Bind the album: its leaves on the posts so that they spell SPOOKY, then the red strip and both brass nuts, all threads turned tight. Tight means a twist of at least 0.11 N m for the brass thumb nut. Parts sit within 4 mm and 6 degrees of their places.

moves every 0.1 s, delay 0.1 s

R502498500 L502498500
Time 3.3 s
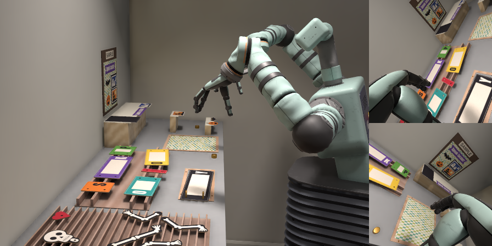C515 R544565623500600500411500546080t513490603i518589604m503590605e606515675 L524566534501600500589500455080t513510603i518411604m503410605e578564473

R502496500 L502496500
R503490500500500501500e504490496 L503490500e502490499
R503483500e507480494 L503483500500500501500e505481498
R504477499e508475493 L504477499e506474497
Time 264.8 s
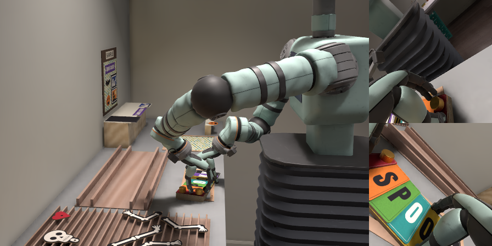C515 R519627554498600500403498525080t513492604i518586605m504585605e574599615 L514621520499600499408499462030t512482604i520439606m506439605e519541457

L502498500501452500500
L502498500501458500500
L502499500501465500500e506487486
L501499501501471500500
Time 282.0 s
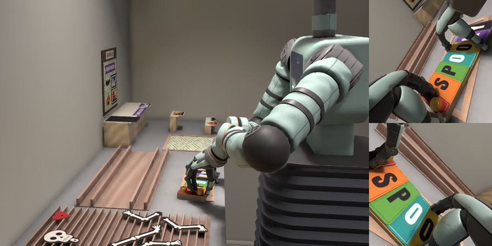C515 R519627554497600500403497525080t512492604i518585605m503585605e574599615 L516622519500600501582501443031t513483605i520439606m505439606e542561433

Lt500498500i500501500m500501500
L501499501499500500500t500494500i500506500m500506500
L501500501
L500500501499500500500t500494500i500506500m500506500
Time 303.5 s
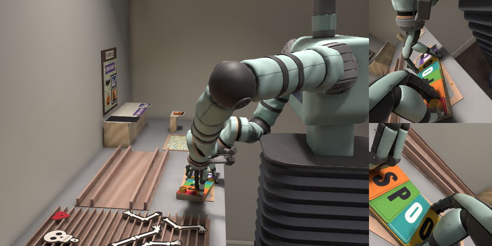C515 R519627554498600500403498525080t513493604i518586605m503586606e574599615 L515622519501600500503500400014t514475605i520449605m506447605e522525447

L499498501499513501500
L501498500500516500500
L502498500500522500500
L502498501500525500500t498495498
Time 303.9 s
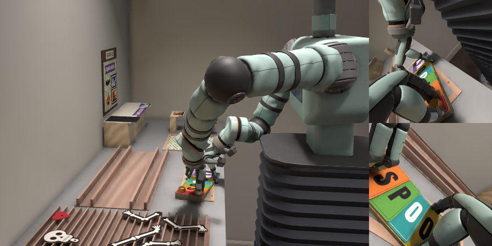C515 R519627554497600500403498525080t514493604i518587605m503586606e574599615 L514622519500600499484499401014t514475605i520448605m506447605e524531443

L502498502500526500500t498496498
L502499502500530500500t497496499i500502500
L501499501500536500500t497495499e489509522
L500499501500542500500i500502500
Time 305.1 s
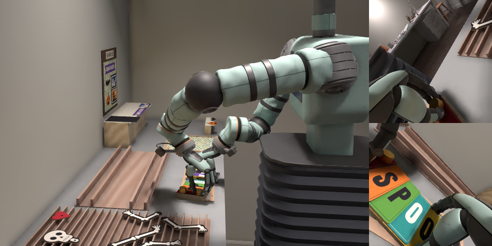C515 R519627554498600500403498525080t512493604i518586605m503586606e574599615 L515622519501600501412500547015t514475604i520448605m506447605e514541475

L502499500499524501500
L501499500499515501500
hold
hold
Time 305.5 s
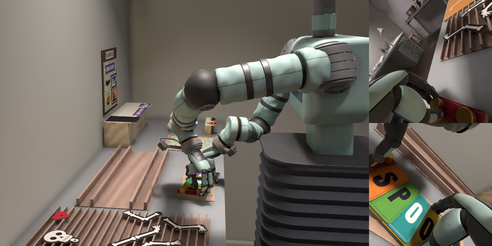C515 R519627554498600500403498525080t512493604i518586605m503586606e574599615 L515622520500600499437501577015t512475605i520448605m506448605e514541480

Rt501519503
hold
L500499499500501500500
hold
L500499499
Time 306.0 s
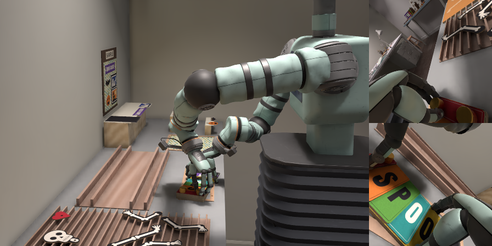C515 R519627554498600500403498525080t513493604i518586605m503586606e574599615 L515622519500600499437501578015t512475605i520448605m506448605e514541480

Lt501494499i499504499m500502500
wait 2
L501499499501504500500t502496499i499503499m500500499
L501499499501507501500i499502499
L502499499500509501500t502497499m500499500
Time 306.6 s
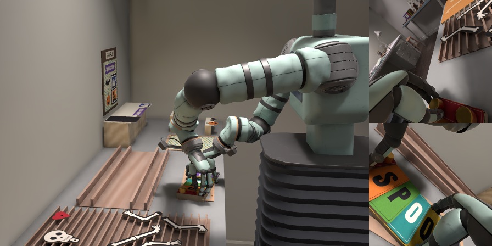C515 R519627554498600500403498525080t513493604i518586605m503586606e574599615 L515622519500600500440500580015t512476605i520448605m506448605e514541479

L501499500500509500500t501495499m499500500
L501499500t500493499i500503500m500501500
Lt500493498i500503499
Li500504499
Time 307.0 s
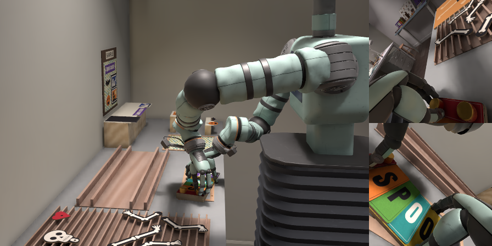C515 R519627554498600500403498525080t513493604i518586605m503586606e574599615 L515622519500600500448500585015t513476605i520449605m506448605e514541480

Lt500494498
Lt500495499i500502500
Lt500498500i500501500
Lt500501500i500499500m500499500
Lt500501500i500498500m500498500
Lt500502500i500497500m500497500
Lt500502500i500497500m500497500
Lt500506500i500493500m500494500
Lt500507500i500492500m500494500
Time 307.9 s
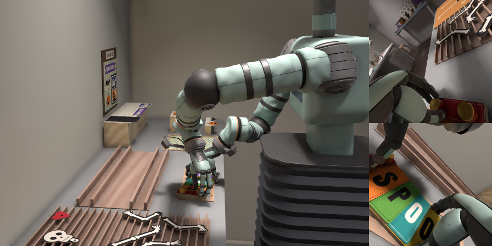C515 R519627554498600500403498525080t513493604i518586605m503586606e574599615 L515622519500600500448500585021t513479605i520446605m506445605e514541480

Lt500507499m500495500
hold
Lt500499500
hold
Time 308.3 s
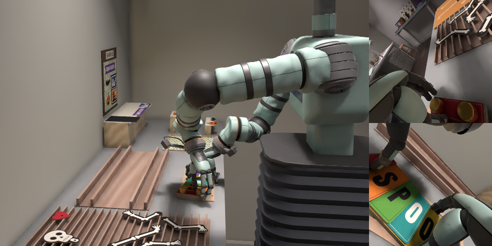C515 R519627554498600500403498525080t513493604i518586605m503586606e574599615 L515622519500600500448500585033t513484604i520438605m506439605e514541480

hold
L500499501500494500500
L499499501500486500500
L500499500500477500500
L500499500500470500500
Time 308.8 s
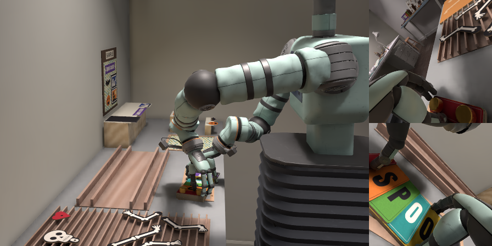C515 R519627554498600500403498525080t513493604i518586605m503586606e574599615 L515622519500600500432500573033t511484604i520438605m506439605e514541479

L500499499500463500500t502499500e500499487
L500499498500459499500
L500499499500461499500
L501499500500466500500t501499500
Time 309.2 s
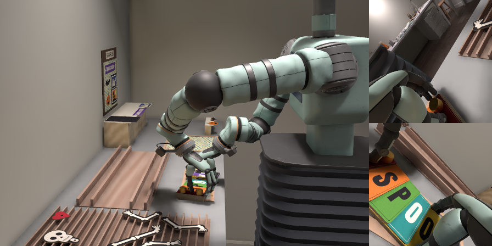C515 R519627554498600500403498525080t513493604i518586605m503586606e574599615 L515622519500600500405500530032t512483604i520438605m506439605e514541473

L501499500500474500500
L501499499500483500500
L501499500501491500500
hold
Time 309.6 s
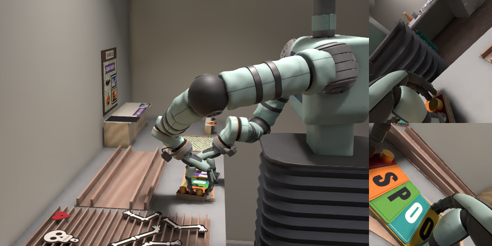C515 R519627554498600500403498525080t513493604i518586605m503586606e574599615 L515622519500600500400500496031t513483604i520438605m506439605e516541465

L501499500
hold
Lt500497500i500503500m500502500
Lt500495500i500505500m500504500
L502500500499500500500i500505500m500504500
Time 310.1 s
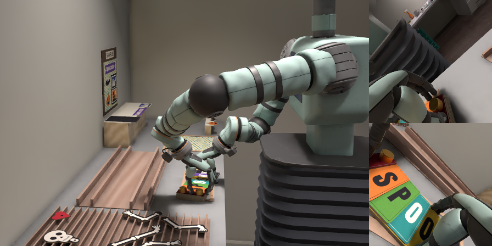C515 R519627554498600500403498525080t513493604i518586605m503586606e574599615 L515622519500600500400500495029t513482605i520440605m506440605e517542464

Lt500495500i500505500m500504500
Ri499486503 Lt500495500i500505500m500504500
L501500500t500494500i500505500m500504501
Lt500494500i500506500m500504501
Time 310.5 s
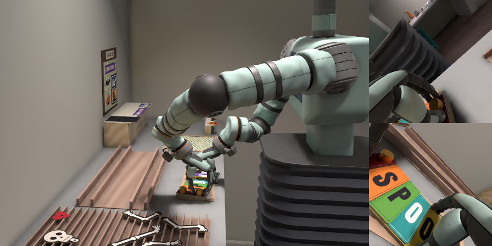C515 R519627554498600500403498525080t513493604i517586605m503586606e574599615 L515622519499600500400499494019t513478605i520447605m506445605e516541464

Lt500494500i500501500m500505500
Lt500493499m500506499
Lt500492498i499505499m499503499
Lt501481493i498511496m499508496
Lt503472488i497515494m499513493
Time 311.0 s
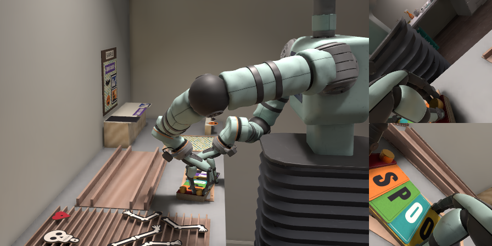C515 R519627554498600500403498525080t513493604i517586605m503586606e574599615 L515622519500600500400500494014t513476605i521449606m505448606e516541464

Lt504470486i497516494m499514493
Li497515494
hold
L501500501500501499500i496513495m500514493
L501500502500505499500
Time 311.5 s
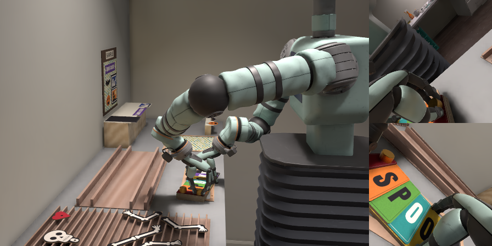C515 R519627554498600500403498525080t512493604i517586605m503586606e574599615 L515622519500600500400500495010t514473604i521452605m504449605e516542464

L501500502500510500500
L501500502500515501500t501473488
L501500502500518501500
L501500501500517500500t498473488i498513494e497498514
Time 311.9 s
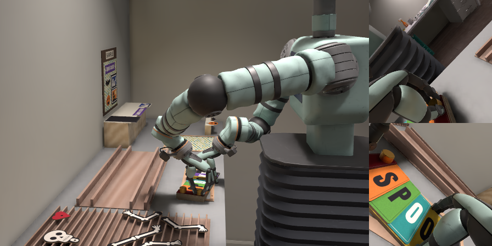C515 R519627554498600500403498525080t512493604i517586605m503586606e574599615 L515622519500600500401500512010t517473604i520451605m504449605e515542469

L501500501500513500500
L501500501500507501500
Lt495473487
L501500501500501500500
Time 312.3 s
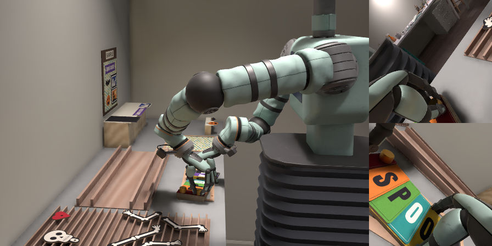C515 R519627554498600500403498525080t512493604i517586605m503586606e574599615 L515622519500600500404500527009t518472604i521452605m504450605e515541471

hold
Lt493473487
hold
L501500501500505500500
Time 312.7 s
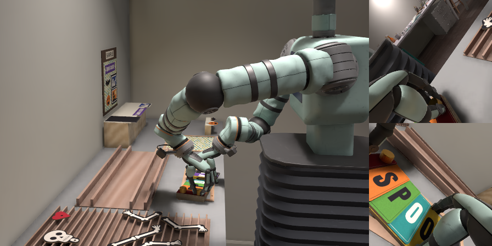C515 R519627554498600500403498525080t512493604i517586605m503586606e574599615 L515622519501600500404501527009t518472604i521452605m504449605e515541471

L501500501500509500500
L502500501500511501500t493474488i496512495
L502500501500510501500
L501500501500506500500t492474488i497512495m501514493
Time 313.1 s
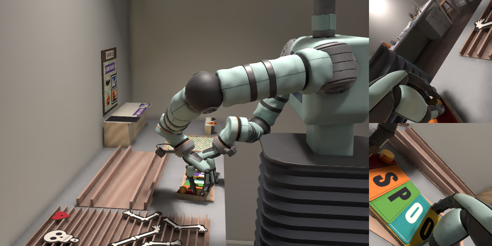C515 R519627554498600500403498525080t512493604i517586605m503586606e574599615 L515622519500600500407500538009t517472604i521452605m504449605e515541473

hold
hold
Lt492473487m499513493
Rt501518503i501485503m500497500 L502500501500501500500
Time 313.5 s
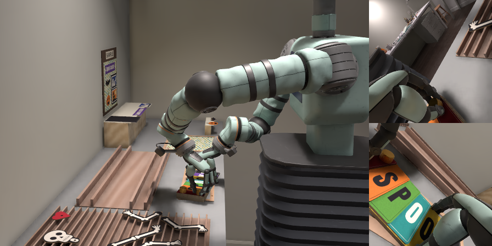C515 R519627554498600500403498525080t512493604i517586605m503586606e574599615 L515622519501600500409501542010t515473604i521452605m506448605e514541474

L502500501500504500500i496511495m499515492
L502500501500507501500
L502500501500509501500
L502500502499508500500t495474488i498512495m499515493
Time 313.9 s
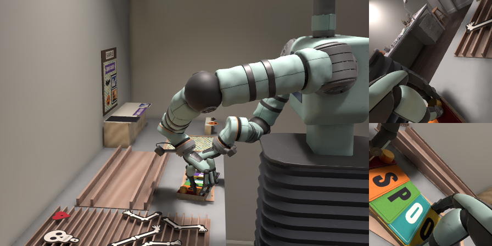C515 R519627554498600500403498525080t512493604i518586605m503586605e574599615 L514622519500600500411500546010t512472604i520452605m506447605e514541474

L502500502499505500500
hold
Lt496474488i497510496m499517492
hold
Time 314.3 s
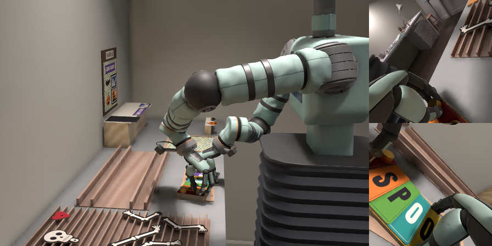C515 R519627554498600500403498525080t512493604i518586605m503586605e574599615 L514622519500600499415500553009t512472604i521453604m504447605e514541476

Lt497480492i498507497m500513494
Lt499493498i499502499m501504498
Lt500501500i500499500m501500500
Lt500501500i500499500m500499500
L502500501t499502500i500499500m500498500
Lt499502500i500498500m500497500
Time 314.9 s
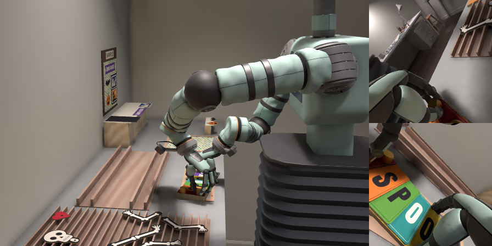C515 R519627554498600500403498525080t512493604i518586605m503586605e574599615 L515622519500600499415500553013t513474604i522451605m505446605e514541476

Lt499506500i500493500m500494500
Rt503518503i499486503 Lt499511500i500487500m500489500
Lt499512500i500486500m501489500
Lt500510500i499489500m501495500
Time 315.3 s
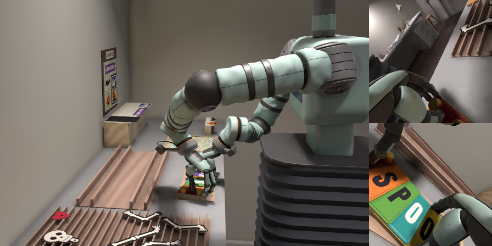C515 R519627554498600500403498525080t513493604i518586605m503586605e574599615 L515622519500600499415500553028t512480604i522442605m505437605e514541476

Lt500507500i498496500m500502500
Li499502500m500505500
Lt500503501
Li500503500
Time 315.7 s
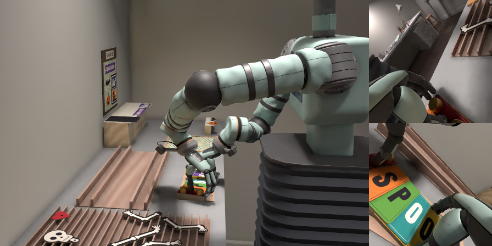C515 R519627554498600500403498524080t513493604i517586605m503586605e574599615 L515622519500600499415500553037t512486604i520436605m505437605e514541476

Lt500501501
hold
L501500500501496499500t501500500
L501500500501490499500t501500500
L501500499500484500500t500499500
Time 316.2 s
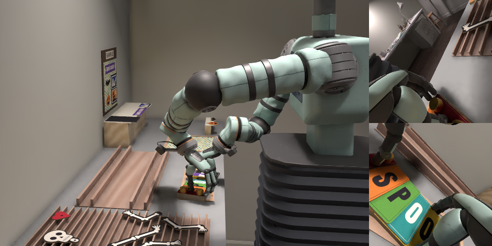C515 R519627555498600500403498524080t513493604i517586605m503586605e574599615 L515622520500600500413500549035t512486604i520438605m505438605e514541475

L501500499500480500500
Rt501518503 L501500499500478499500t502498500
L500500499500478499500t503497500
L501500499500482500500
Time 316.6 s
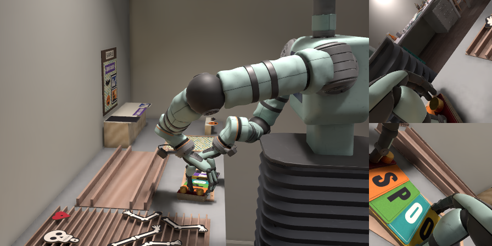C515 R519627554498600500403498524080t513493604i517586605m503586605e574599615 L515622520500600500401500517034t511485604i520438605m505438605e515542469

L501500499500487500500t503497500e501499492
L500500498500493499500
L500500498t504497500
L501500499500499500500
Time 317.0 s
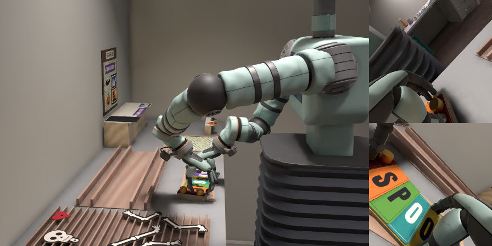C515 R519627554498600500403498524080t513493604i517586605m503586605e574599615 L515622519500600501400500505032t512483604i520438605m505438605e516541467

hold
hold
Lt501497500i500502500m500503500
L500500500499500500500t500495500i500504500m500505500
hold
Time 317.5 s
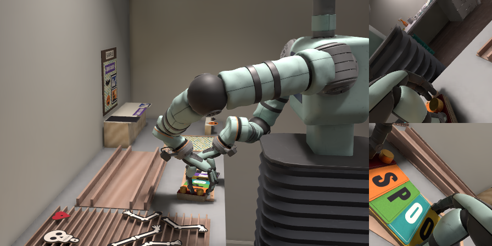C515 R519627554498600500403498524080t513493604i517586605m503586605e574599615 L515622519500600501400500505031t513483604i520439605m505439605e516541466

Lt500495500i500504500m500505500
Lt499495500i500504500m500505500
Lt499495500i500504500m500505500
L501501499t500495500i500504500m500505500
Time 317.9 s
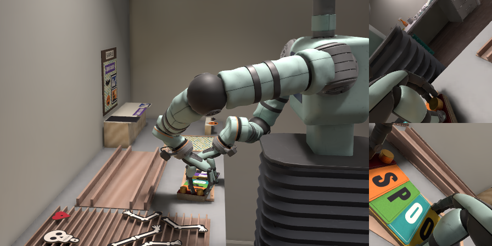C515 R519627554498600500403498524080t513493604i517586605m503586605e574599615 L515622519500600500400500505021t513479605i520444605m505446605e516541467

Lt500494500i500504501m500499500
Lt500493499i500504500
Lt500492500i499500500
L501501500
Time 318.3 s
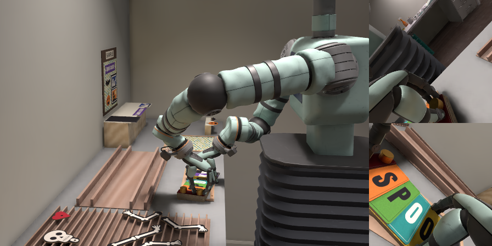C515 R519627554498600500403498524080t513493604i517586605m503586605e574599615 L515622519500600500400500505017t513476605i520447606m505446606e516541467

Lt501492498i499505499m500504499
Lt502481492i499513496m499510496
Lt503471486i498518494m499515493
Lt504469484i497517493m499515493
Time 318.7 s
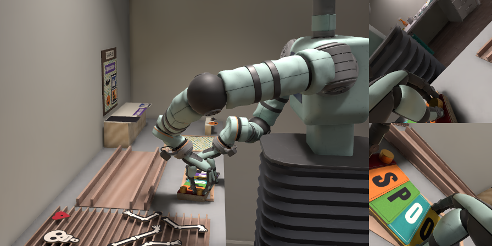C515 R519627554498600500403498524080t513493604i517586605m503586605e574599615 L515622519500600500400500505013t513474605i520448606m505447605e516541467

L501501500500504500500t504469485
L501500500500509500500
L501500500500513500500
L501501500500515500500
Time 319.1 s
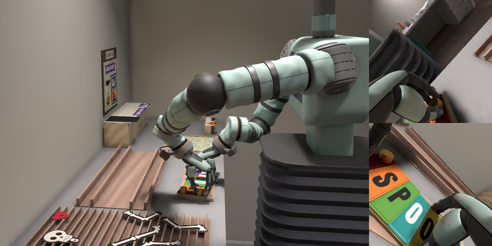C515 R519627554498600500403498524080t513493604i517586605m503586605e574599615 L515622519500600500401500511010t513472604i521450605m504448605e515541468

L501501500500514500500
L501500499500511500500
L501500499500506500500t499470485i496517493
Rt500518503
